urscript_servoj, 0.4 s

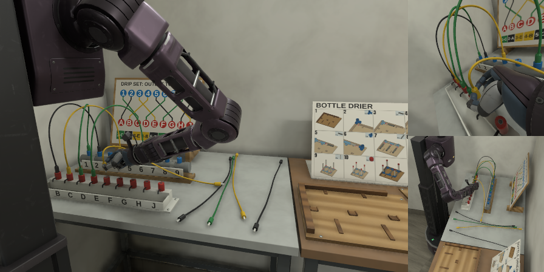R joints 44 27 -102 99 116 -9 -8, 245 138 98, -64 60 -48, 68 73 0, 2, tips 16 28 90, 16 48 91, 6 38 52, -8 37 47, -19 35 43. Torso joints 791. Base. Camera -285 -541 420, 84 47 -27, 49 -87 -1
servoj([0.7599, 0.4682, -1.7875, 1.7294, 2.0250, -0.1503, -0.1316])
rq_move(249)
set_thumb([0.016, 0.028, 0.090])
set_index([0.016, 0.048, 0.091])
set_middle([0.006, 0.038, 0.052])
set_ring([-0.008, 0.037, 0.047])
set_little([-0.019, 0.035, 0.043])
set_torso([0.791])
set_base([0.000, 0.000, 0.0000])

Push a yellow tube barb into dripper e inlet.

servoj([0.7353, 0.4636, -1.7667, 1.7084, 2.0228, -0.1664, -0.1493])
rq_move(255)
set_thumb([0.016, 0.035, 0.088])
set_index([0.017, 0.041, 0.088])
set_ring([-0.008, 0.036, 0.046])
set_little([-0.018, 0.036, 0.043])
set_base([0.000, 0.000, -0.0001])
